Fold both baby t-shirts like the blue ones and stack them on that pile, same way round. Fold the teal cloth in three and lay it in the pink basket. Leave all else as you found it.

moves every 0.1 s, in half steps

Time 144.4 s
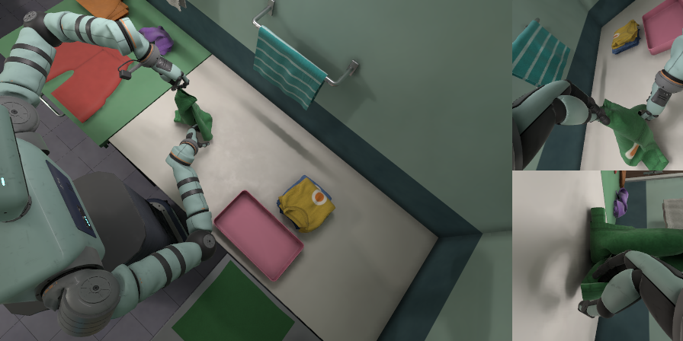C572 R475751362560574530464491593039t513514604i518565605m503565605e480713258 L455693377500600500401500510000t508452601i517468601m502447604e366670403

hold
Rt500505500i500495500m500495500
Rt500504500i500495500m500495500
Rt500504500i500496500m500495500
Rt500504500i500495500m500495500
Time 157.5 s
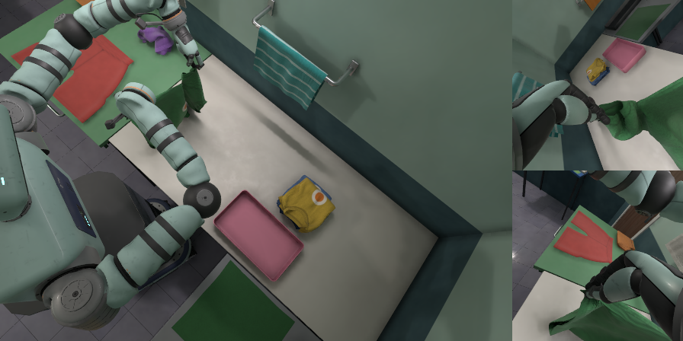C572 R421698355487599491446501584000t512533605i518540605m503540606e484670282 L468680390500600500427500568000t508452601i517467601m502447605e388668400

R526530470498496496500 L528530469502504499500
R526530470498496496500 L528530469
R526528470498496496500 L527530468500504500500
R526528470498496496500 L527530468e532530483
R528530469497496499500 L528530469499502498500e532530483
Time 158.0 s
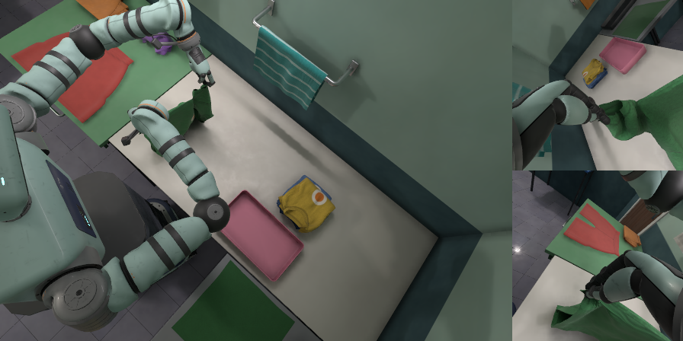C572 R429708347491599489443504582000t512533605i518540605m503540606e490676275 L477691381500600500429500571000t508452601i517467601m502447605e395674396

R525528468497496499500 L528530469
R526528470498496496500 L528532469502502499500
R526528470498496496500 L528530469
R523526469496496497500 L528530469
R524526471 L527530468
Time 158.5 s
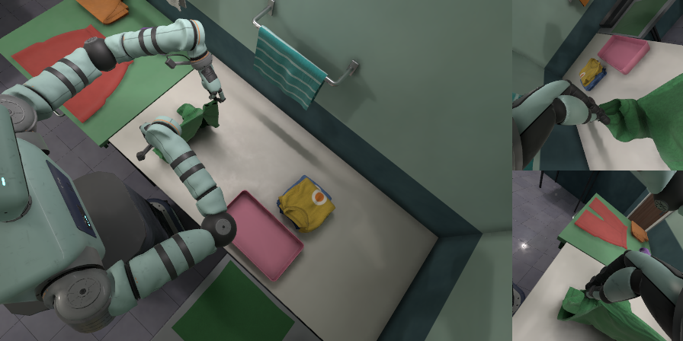C572 R437717339493599486440507580000t512534605i518540605m503540606e494681266 L485700373500600500430500571000t508452601i517467601m502447605e402680392

R524526471497498499500 L527530468499500498500
R523524469497496499500 L528530469496500497500
R525524468496496497500 L528530469496500495500
R524524471 L525530468497500495500
R522522472497498499500 L524528471496500495500
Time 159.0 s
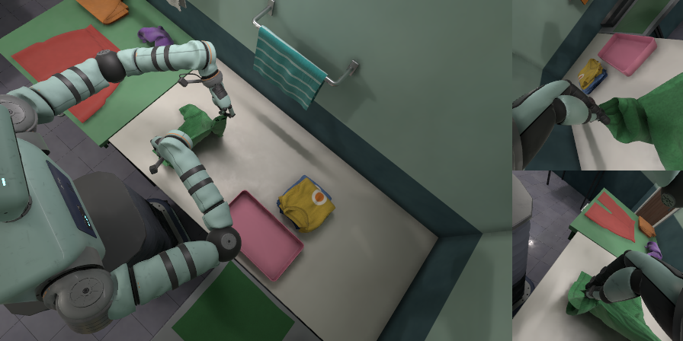C572 R444725331495599484438509578000t512534605i518540605m503540606e497685257 L493710365503600498430504572000t508452601i517467601m502447605e407686387

R518516476497498499500 L519522475496500495500
R510510484499498498500 L514514482497500495500
R505504491 L505506491
hold
hold
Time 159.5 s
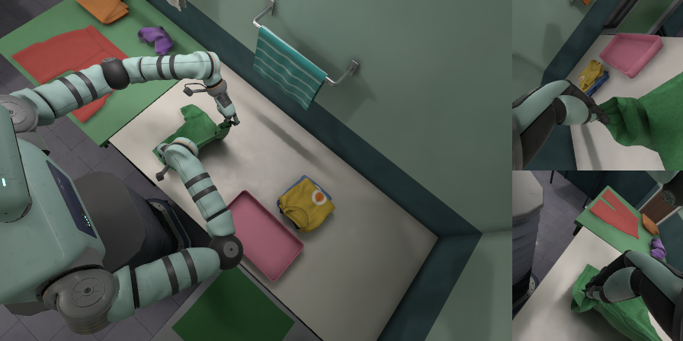C572 R447728327496598483437511577000t512534605i518540605m503540606e498687254 L496714361505600495430507571000t508452601i517467601m502447605e409689384

hold
L499496498
hold
hold
R503500492 L506500493
R511504486499498498500 L514506487497498499500
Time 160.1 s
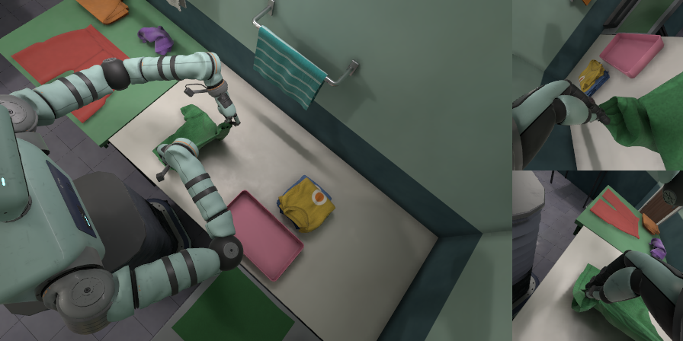C572 R448728327496598483437511577000t512534605i518540605m503540606e498687253 L497714361505600495430508571000t508452601i517467601m502447605e410689384

R519508480498496496500 L521512479496496495500
R524512476498496496500 L526516475495496494500
R524512476498498496500 L527518474495496494500
R524512476498498496500 L527518476496494495500
R524514476498496496500 L525520477496494495500
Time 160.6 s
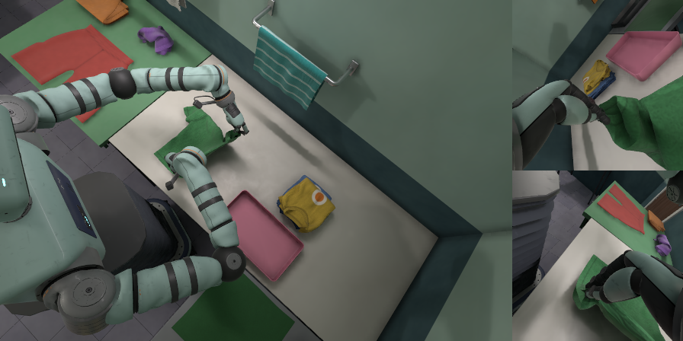C572 R455732321500598481435514575000t512534605i518540605m503540606e500688247 L505720355510599490428514568000t508452601i517467601m502446605e414693378

R522514476500496496500 L524522476495494494500m502512495
R521514479500496496500e501512478 L526520475495494494500
R523514478498496496500e501512478 L525520477497494493500
R521514479498496496500 L525522477497494493500
R521514479500496496500 L524524476495494494500
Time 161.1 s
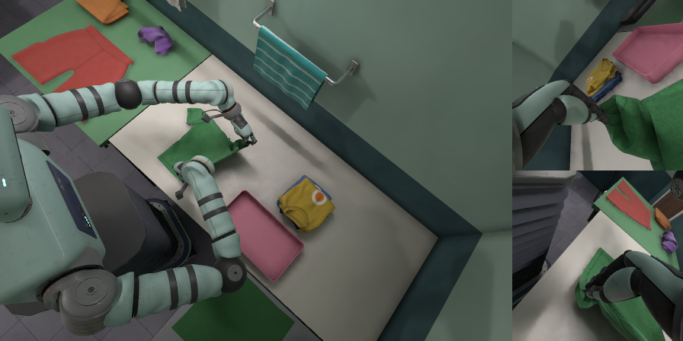C572 R461736315503598481433516573000t512534605i518540605m503540606e501690240 L512726349516598487425521563000t509452601i517467601m503446605e417697372

R521516479500496496500 L523524478495494494500
R519516480500496496500 L521524479497494493500
R517516481500496496500 L520526477497494493500
R517516481500496496500 L520526477495494494500
R517518481500498496500 L519526480495494494500
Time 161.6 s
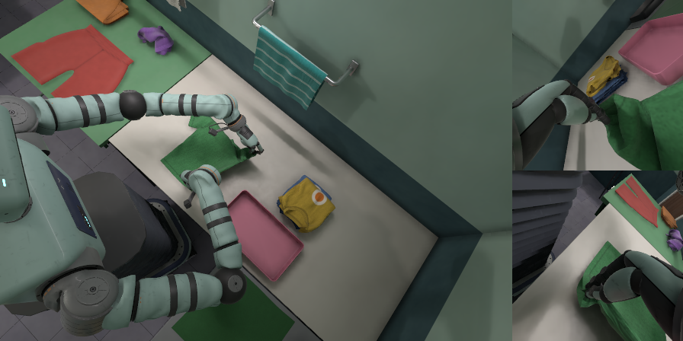C572 R468742309508598482431519570000t512534605i518540605m503540606e501692233 L520735342523596483423529557000t509452601i517467601m503446605e420701365

R518518483502498495500 L519526480497494493500
R517518483502496495500 L519528480497494493500
R516518482501496497500 L519528480497494493500
R515518484501496497500 L517528481497494493500
R513520485502496495500 L517530481497492493500
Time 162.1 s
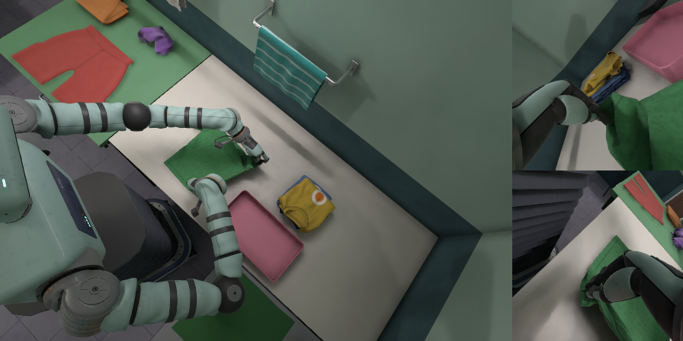C572 R473748305512598484430520568000t512534605i518540605m503540606e500694228 L526744337530594480422535552000t509452601i517467601m503446605e424704356

R513520485502496495500 L518530483497492493500
R513518485503496496500 L517528483497494493500
R510514489503496496500 L511522486497496495500t510475483i498515490
R506510493 L504514489498496496500
L499504494
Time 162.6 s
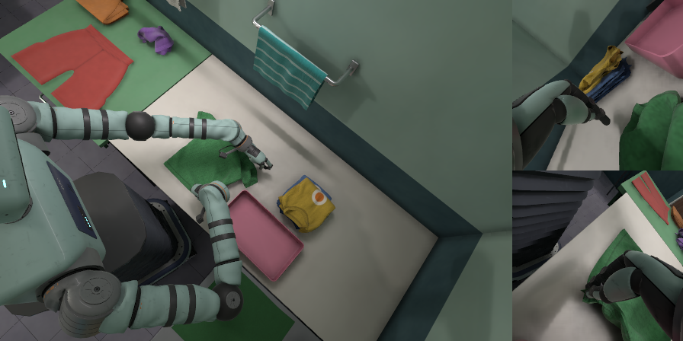C572 R476753302515598486428521567000t512534605i518540605m503540606e499696224 L531751333535591479422540547000t508449600i517468601m503446605e428703348

R499498498 L496498500t510479484i498512492
Lt510481484
hold
Lt508486490i499508495m501511495
Lt506494495i500501499m500508497
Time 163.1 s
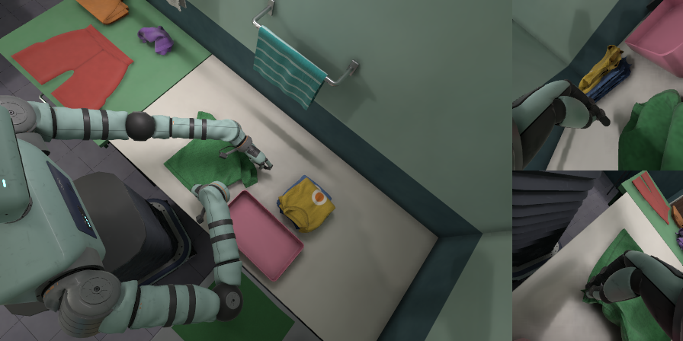C572 R476753302515598486428521567000t512534605i518540605m503540606e499696223 L531752333535591479421541547000t508449598i516470600m504446605e428702347

R496498502 L494494501t505502500i501496503m500505499
R495498504 L492494502t504509502i502491504m500502500
Lt504511503i502491504m500501500
Lt503509503
hold
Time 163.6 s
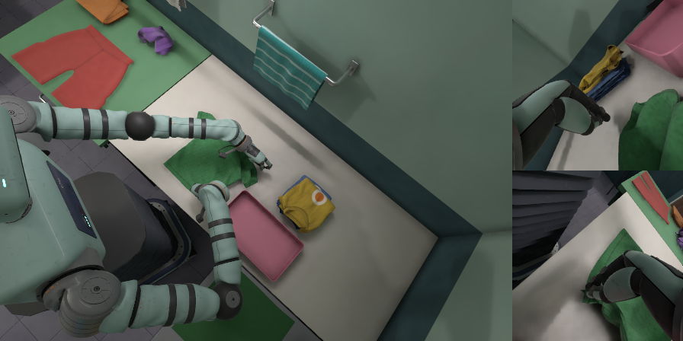C572 R476753302515598486429521567000t512534605i518540605m503540606e499696224 L530751333535591480422541547000t509457600i518462604m503447605e428703348

Li501496501
L492490502t502505502i501496501
L489478505502496504500t502512503i502490503m500496500
L485466511504490509500t502523503i502479503m500492500
L481452516506486513500t502527502i502474502m500490500
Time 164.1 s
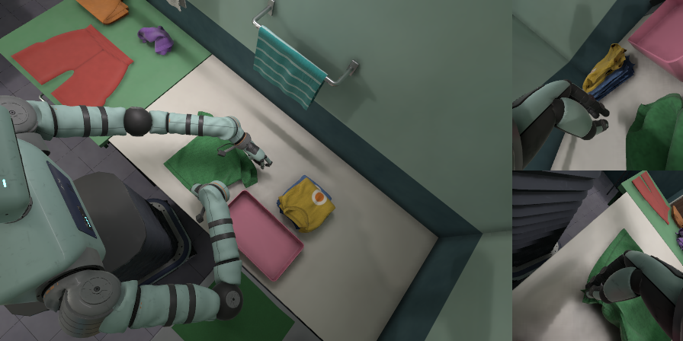C572 R476753302515598486428521567000t512534605i518540605m503540606e499696224 L529747335531594484417535544014t511472603i520450607m503442605e425705352

L474446521506484513500i501481501
L473448526506480513500t501510500i499489499
L470452530505478515500i499497499
L467456533504480514500t501500501i498500499
L467462538503480512500i499500499
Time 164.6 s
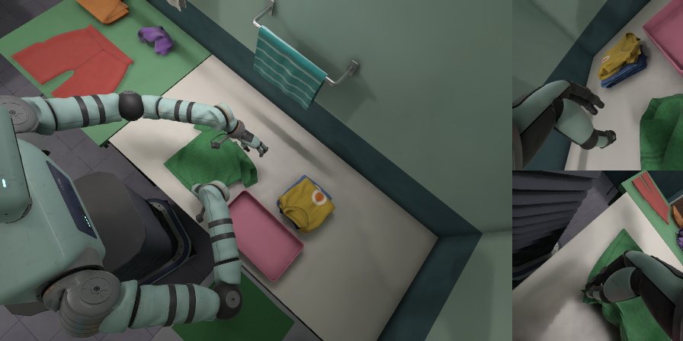C572 R476753302515598486428521567000t512534605i518540605m503540606e499696224 L521734344521597494407522529038t512486604i519436606m503437605e419703365

L466466540501478513500
L463466539501478513500
L462468542501480513500t501499500i499501499
L463470544501482511500i499501500
L463472544501482511500
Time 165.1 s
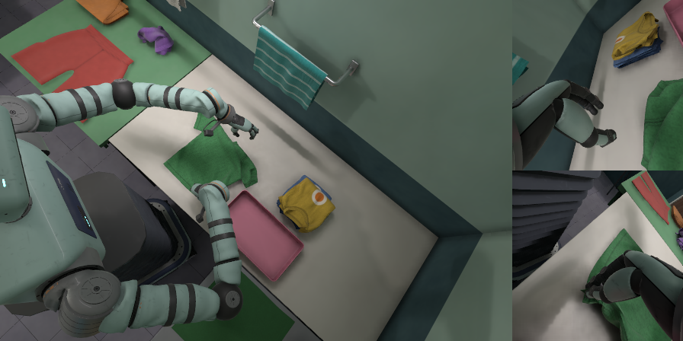C572 R476753302515598486428521567000t512534605i518540605m503540606e499696224 L511726356511599499401511510037t512485604i518436605m503437605e413701374

L463476544501482511500
L463478544502482508500
L461480545502482508500
L462482546499482507500
L462484546499482507500
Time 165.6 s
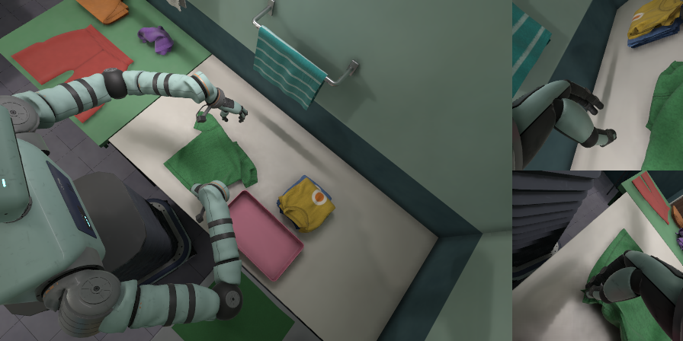C572 R476753302515598486428521567000t512534605i518540605m503540606e499696224 L501722368504600500400504494036t513485604i518437606m503437605e406698381

L462488546501484506500
L460490547500484504500
L460490547499484503500
L464492546499486503500
L471494533499490503500
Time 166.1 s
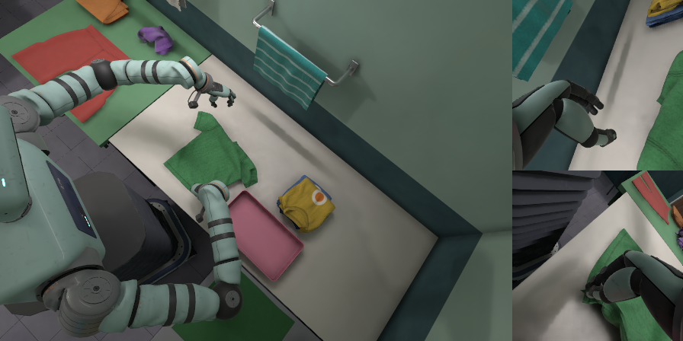C572 R476753302515598486429521567000t512534605i518540605m503540606e499696224 L490720382500600500402500478036t513485604i518437606m503437605e398697388

L481496520501492502500
L491498509
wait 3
L497496499
hold
L502498499
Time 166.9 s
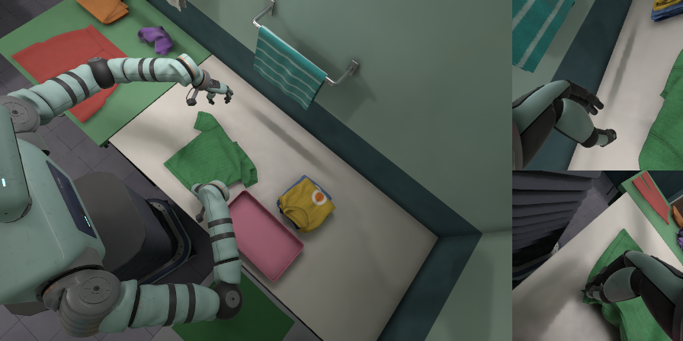C572 R476753302515598486428521567000t512534605i518540605m503540606e499696224 L489720384500600500403500475036t513485604i518437606m503437605e395696389

hold
hold
hold
R497496499
R494496501 B501499500
R491498504 B502497499
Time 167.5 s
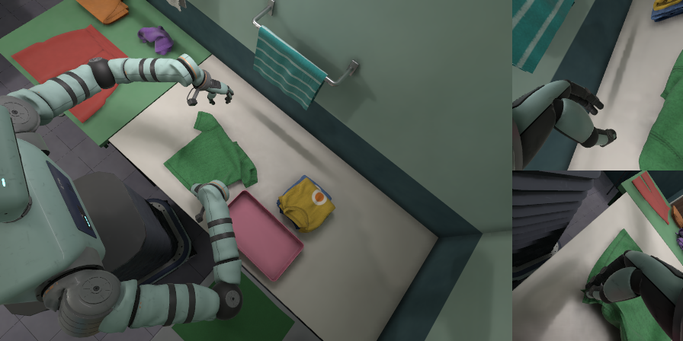C572 R476753302515598486429521567000t512534605i518540605m503540606e499696224 L489720384500600500403500475036t513485604i518437606m503437605e396696389

R488498508500498500500 B503494499
R486498509 B503492499
R482498509 B504491498
R476496511 B505490497
R476496516 B506488498
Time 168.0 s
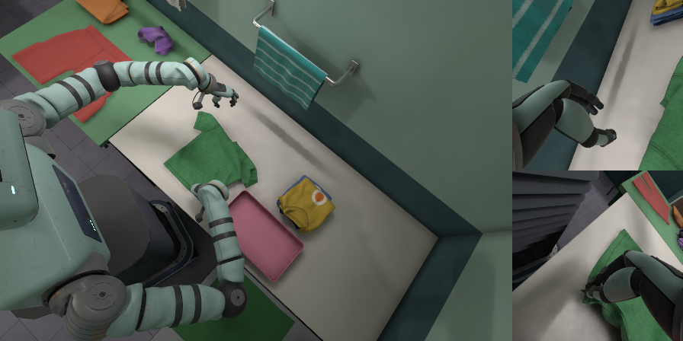C572 R476753302515598486428521567000t512534605i518540605m503540606e503697225 L494720381500600500403500476036t513485604i518437606m503437605e401696386

R475498518500498500500 B506487498
R473498517 B506487497
R470496516 B507486497
R470496516502498499500 L496496497 B507486497
R473498517 B506487497
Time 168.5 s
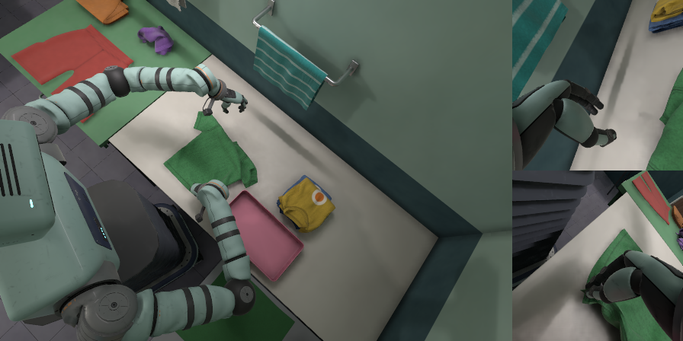C572 R476753302515598486428521566000t512534605i518540605m503540606e508699226 L502720375500600500403500477036t513485604i518437606m503437605e409696382

R475498516 B506488498
R475496516 B506488498
R478496515500498500500 B505490498
R483498510 B504492498
R484498508 B503493499
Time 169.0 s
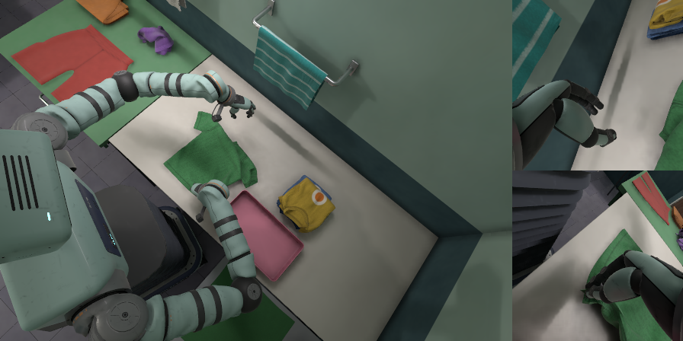C572 R476753303515598486428521566000t512534605i518540605m503540606e512700227 L509720371500600500402500478036t513485604i518437606m503437605e416696378

R487496506 B502495499
R492496502 B502497499
hold
hold
hold
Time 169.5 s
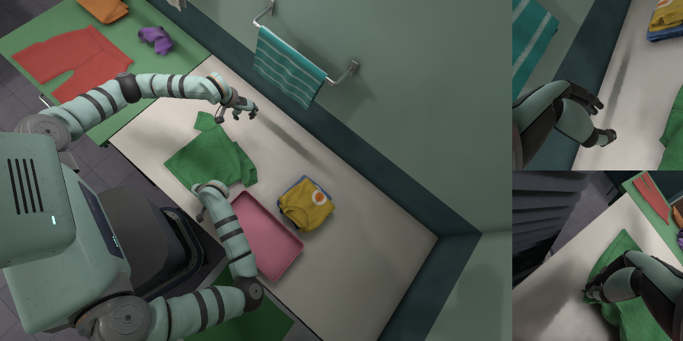C572 R476753302515598486428521566000t512534605i518540605m503540606e513701227 L511720370500600500402500478036t513485604i518437606m503437605e418696377

hold
hold
hold
L499504494500506500500i500501500m500501500
L498512490500514500500t500498500i500503499
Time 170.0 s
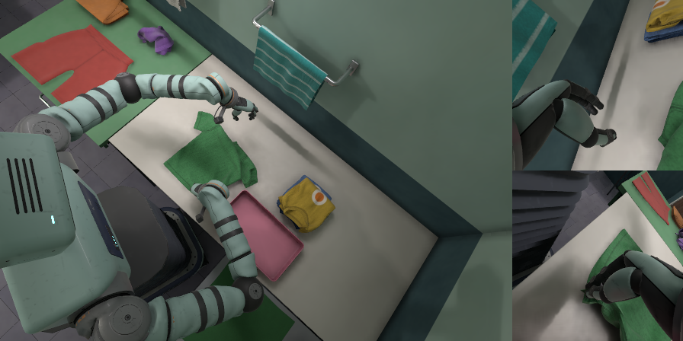C572 R476753302515598486428521566000t512534605i518540605m503540606e513701227 L511721369500600500402500481036t513485604i518437606m503437605e418697377

L496518486500520500500t501493499i500506499m500502499
L495524485500526500500t500499500i501500500m501500500
L497526484500528500500i500498500
L497526484500528500500m500499501
L496526482500528500500
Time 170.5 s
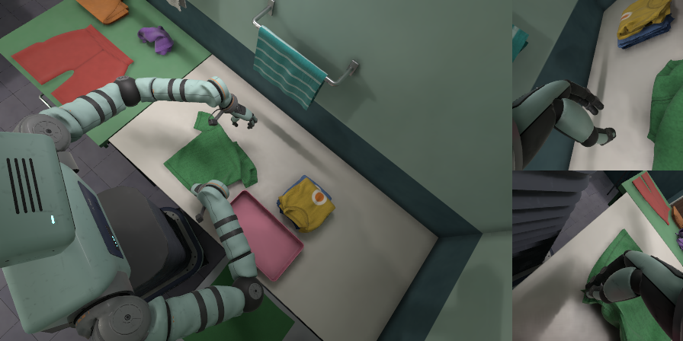C572 R476753302515598486428521566000t512534605i518540605m503540606e513701227 L510729365500600500400500507034t513483604i518438605m504437605e416700376

L496528482500528500500
L497528484500526500500
L497526484499526498500
L497526484499528498500
L496526482500528500500
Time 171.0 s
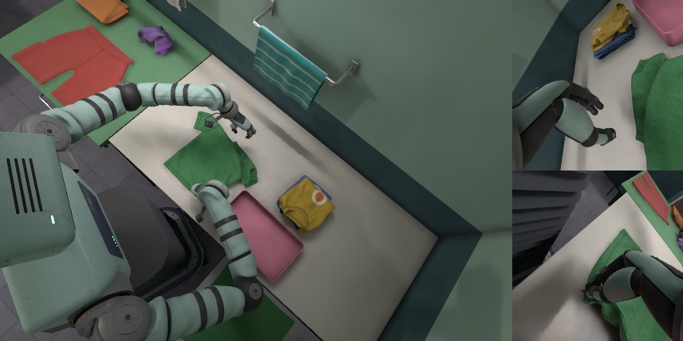C572 R476753302515598486428521566000t512534605i518540605m503540606e513701227 L509737361500600500406500533034t513484604i518438605m503437606e416704374

L496526482500528500500
L497526484500528500500
L497526484500528500500
L496526482500526500500
L494526483500526500500
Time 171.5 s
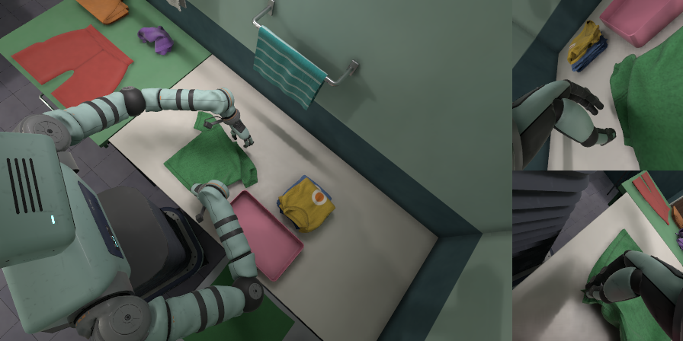C572 R476753302515598486428521566000t512534605i518540605m503540606e513701227 L509746357500600500417500556034t513484604i518438605m503437606e418706371

L495524485500526500500
L498518486500522500500
L498512490500514500500
L497504495500508500500
hold
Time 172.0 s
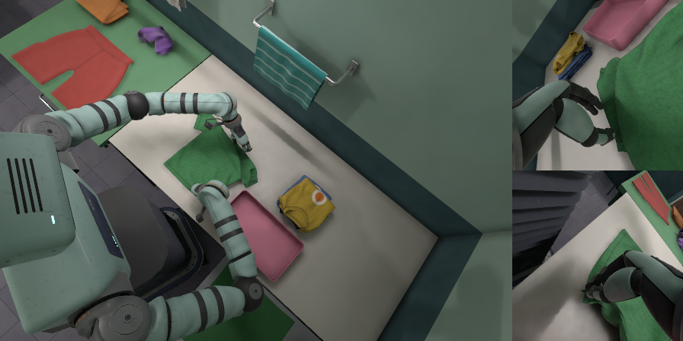C572 R476753302515598486428521566000t512534605i518540605m503540606e513701227 L508750354500600500427500568034t513484604i518438605m503437606e420707368

hold
hold
L498500496502504499500
L499502494502510499500
L500506491501518502500
L500510491501522502500
